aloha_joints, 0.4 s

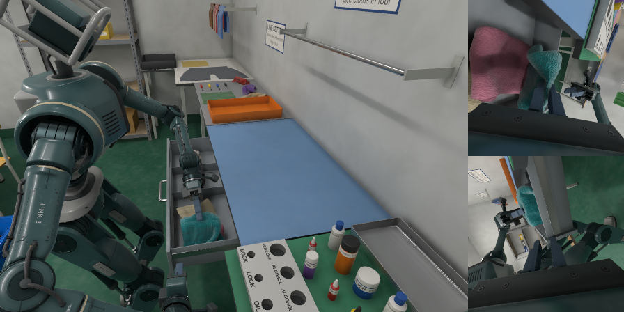R joints -16 63 -14 76 142 -83 -33, 282 -351 790, 7 95 -29, -5 -29 -96, 19. L joints 56 15 -96 94 58 -28 80, 359 -161 802, 6 -77 -63, -8 -63 77, 10. Torso joints 399. Base. Camera 327 -861 1472, 18 83 -52, 98 -22 0
[0.979, 0.260, -1.675, 1.642, 1.006, -0.493, 1.401, 0.09, -0.281, 1.095, -0.250, 1.333, 2.482, -1.441, -0.569, 0.17, 0.399, 0.000, 0.000, 0.000]

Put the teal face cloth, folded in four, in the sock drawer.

[0.929, 0.300, -1.589, 1.840, 0.565, -0.709, 1.571, 0.07, -0.561, 1.281, 0.008, 1.551, 2.516, -1.323, -0.482, 0.17, 0.397, 0.000, 0.000, 0.000]
